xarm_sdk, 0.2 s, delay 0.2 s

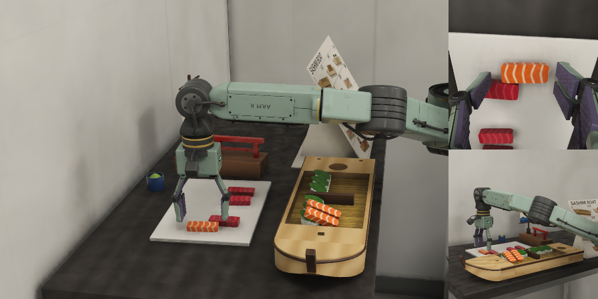R 748 352 49, 0 0 -100, 100 7 0, 80. Base. Camera 377 1584 652, 23 -91 -34, -97 -23 -5
arm.set_servo_cartesian([748.1, 352.4, 49.4, -180.0, 0.2, 94.2])
arm.set_gripper_position(565)
base.move(0.0, 0.0, 0.0)

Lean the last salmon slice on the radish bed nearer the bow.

arm.set_servo_cartesian([749.9, 351.1, 36.3, -180.0, 0.2, 94.7])
